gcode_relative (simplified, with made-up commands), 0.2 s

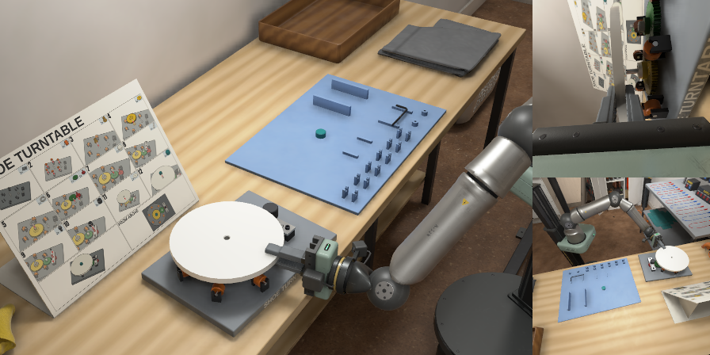R 774 -8 83, 59 -81 0, 0 0 -100, 12. Base. Camera 1254 827 1003, -39 -69 -61, -87 50 -1

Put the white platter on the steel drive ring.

G91 G1 X0.3 Y2.2 Z-8.6 A0.0 B0.0 C0.0 S0.0
